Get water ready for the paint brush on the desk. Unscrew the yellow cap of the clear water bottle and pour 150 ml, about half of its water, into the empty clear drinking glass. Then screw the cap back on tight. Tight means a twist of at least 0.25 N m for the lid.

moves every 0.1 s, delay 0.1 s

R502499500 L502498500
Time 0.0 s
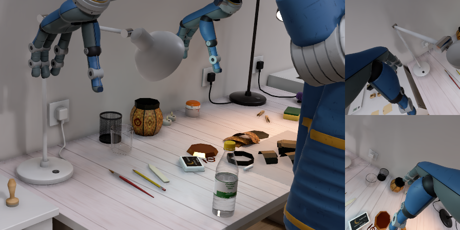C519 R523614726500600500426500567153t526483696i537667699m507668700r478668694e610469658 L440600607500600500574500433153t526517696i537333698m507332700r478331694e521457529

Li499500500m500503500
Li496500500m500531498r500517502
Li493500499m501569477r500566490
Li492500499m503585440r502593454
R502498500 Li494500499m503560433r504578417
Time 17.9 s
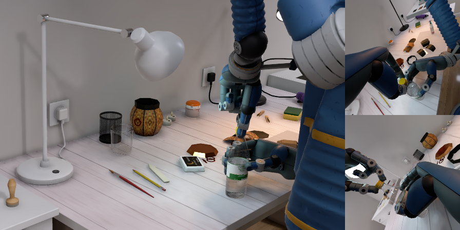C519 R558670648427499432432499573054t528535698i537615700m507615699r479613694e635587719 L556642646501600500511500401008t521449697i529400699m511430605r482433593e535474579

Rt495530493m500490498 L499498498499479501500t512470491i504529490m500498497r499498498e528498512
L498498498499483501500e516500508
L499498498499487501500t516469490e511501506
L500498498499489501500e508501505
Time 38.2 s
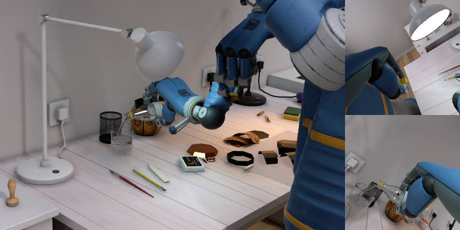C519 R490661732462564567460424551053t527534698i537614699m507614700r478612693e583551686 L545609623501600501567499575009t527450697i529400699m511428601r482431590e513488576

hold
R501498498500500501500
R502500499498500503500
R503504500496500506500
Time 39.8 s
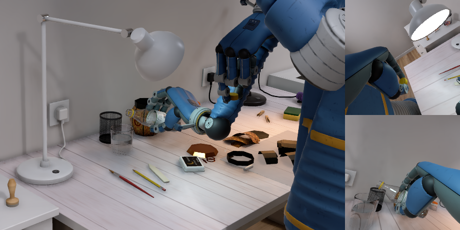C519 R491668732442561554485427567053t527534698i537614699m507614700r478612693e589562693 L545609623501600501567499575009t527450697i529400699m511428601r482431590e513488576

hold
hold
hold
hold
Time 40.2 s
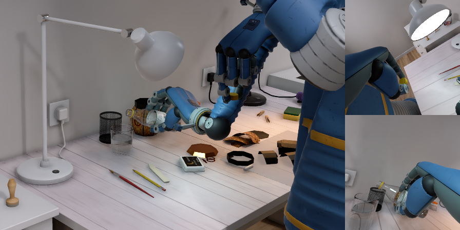C519 R491668732442561554485427567053t527534698i537614699m507614700r478612693e589562693 L545609623501600501567499575009t527450697i529400699m511428601r482431590e513488576

hold
hold
hold
hold
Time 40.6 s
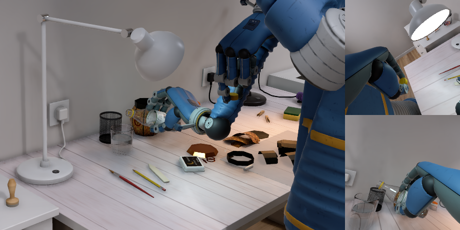C519 R491668732442561554485427567053t527534698i537614699m507614700r478612693e589562693 L545609623501600501567499575009t527450697i529400699m511428601r482431590e513488576

hold
hold
hold
R502497497499499501500
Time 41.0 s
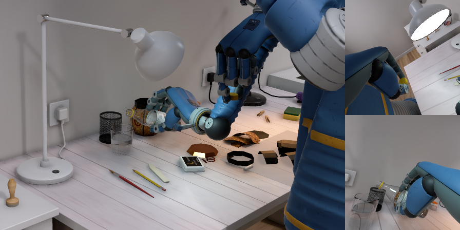C519 R491668732442561554485427567053t527534698i537614699m507614700r478612693e589562693 L545609623501600501567499575009t527450697i529400699m511428601r482431590e513488576

R504497496497497502500
R508495493494495503500
R512495490492494504500
R515494488489492505500e519490521
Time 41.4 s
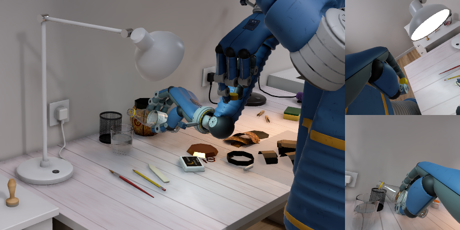C519 R492667730438562549485430570053t527534698i537614699m507614700r478612693e591560695 L545609623501600501567499575009t527450697i529400699m511428601r482431590e513488576

R518493485487489506500
R520493484485488507500
R521493482484487508500
R521493481483487508500
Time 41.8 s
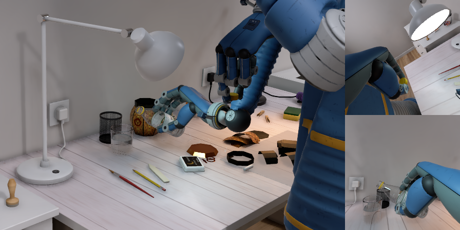C519 R498665724428563530481441578053t527534698i537614699m507614700r478612693e599554703 L545609623501600501567499575009t527450697i529400699m511428601r482431590e513488576

R521494481483487508500
R521494482483487508500
R521495482483487507500
R521495482484487508500
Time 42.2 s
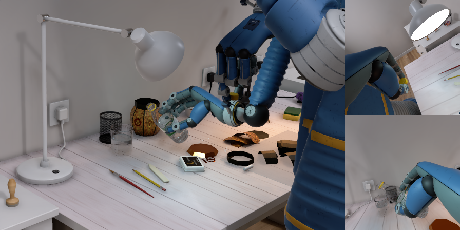C519 R504663715419558505473455585053t527534698i537614699m507614700r478612693e611551712 L545609623501600501567499575009t527450697i529400699m511428601r482431590e513488576

R520495481484487508500
R520496481483487508500
R520495481483487508500
R521496480484487507500
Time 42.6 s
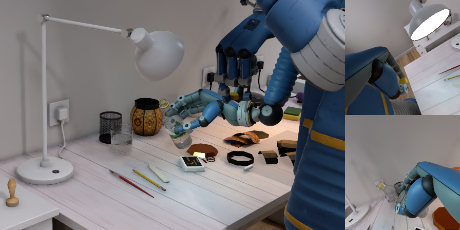C519 R511662707414547480463470588053t527534698i537614699m507614700r478612693e622551719 L545609623501600501567499575009t527450697i529400699m511428601r482431590e513488576

R523497478485487507500
R526498473485488507500
R529499468486489507500
R533500462488491506500
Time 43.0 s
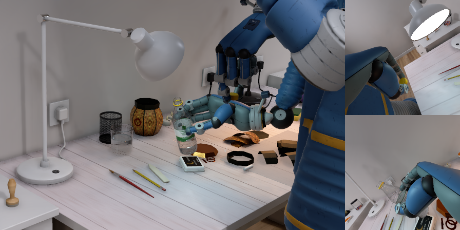C519 R519660698415533459452483586053t527534698i537614699m507614700r478612693e632555723 L545609623501600501567499575009t527450697i529400699m511428601r482431590e513488576

R537502457489492505500
R539503453490492504500 L502499501
R540503452490492505500 L505499506
R540503451491492505500 L510500515
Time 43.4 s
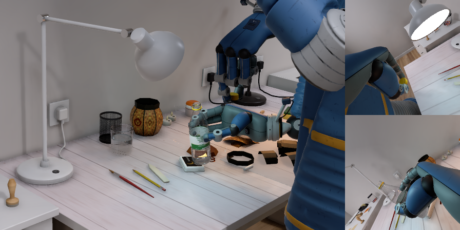C519 R532661682418522448445490583053t527534698i537614699m507614700r478612693e638561725 L545609623501600501567499575009t527450697i529400699m511428601r482431590e513488576

R541504451491492505500 L515501523
R541503450490492505500 L520502530
R540504452490492505500 L522502534
R536507456491492504500 L523502536
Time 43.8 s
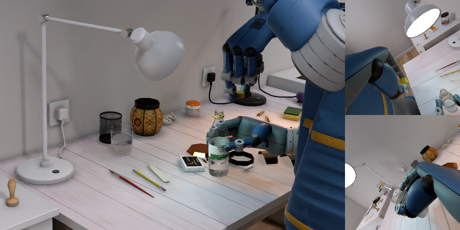C519 R547661663421510439439496579053t527534698i537614699m507614700r478612693e641570725 L551610632501600500566500575009t527450697i529400699m511428601r482431590e518491583

R530511462493493504500 L523502535
R523514470495494503500 L521502532
R516517478496496502500 L519501528
R509516487498497501500 L514501521
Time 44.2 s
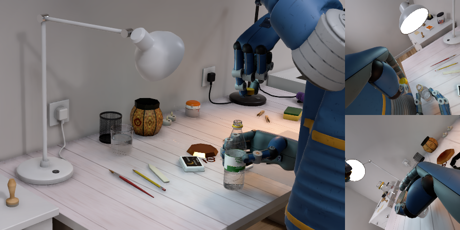C519 R557665650425501434434499575053t527534698i537614699m507614700r478612693e642581723 L559611645500600499566501575009t527450697i529400699m511428601r482431590e528496593

R504514493 L509500513
R501509497 L504499506
R500506498
hold
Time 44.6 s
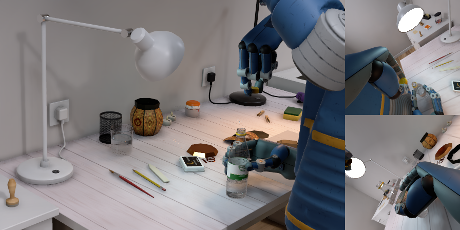C519 R559670648427499432432499573053t528534698i537614699m507614700r478612693e641588721 L563612650500600500566500575009t527450697i529400699m511428601r482431590e532498598

L500499498
hold
hold
L498505497502500499500
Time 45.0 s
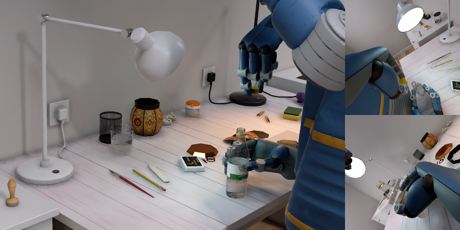C519 R559670648427499432432499573053t529534698i537614699m508614700r479612693e641588721 L563612650501600501567499575009t527450697i529400699m511428601r482431590e532498597

L495512494503500497500
L489525490506500495500
L485535487509500492500
L483543484511500490500
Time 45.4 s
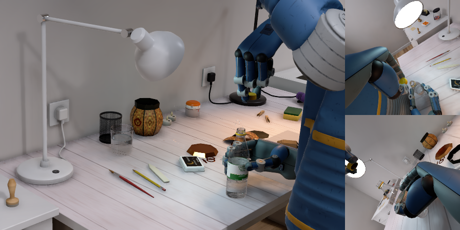C519 R559670648427499432432499573053t529534698i537614699m508614700r479612693e641588721 L560618649504600505567493574009t527450697i529400699m511428601r482431590e528499596

L483544484511500490500
L487539486509500492500
L492531490506500495500
L497520495503500497500
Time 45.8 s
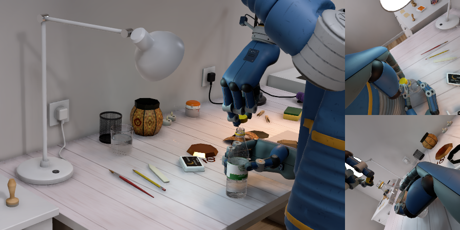C519 R558670648427500432432499573053t529534698i537614699m508613700r479612693e641588721 L555634645516597519565475572009t527450697i529400699m511428601r482431590e512504588

L499510498
L500504499
L500503499
Rt499533492m500489497 L501501500499499501500
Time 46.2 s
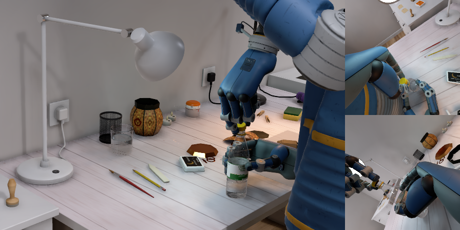C519 R559670648427499432432499573053t529534698i537614699m508614700r479612693e641588721 L555639645518596520564473572009t527450697i529400699m511428601r482431590e509507588

L503500502498499502500
L505499504495500504500
L507499506492500507500
L506500506489500510500
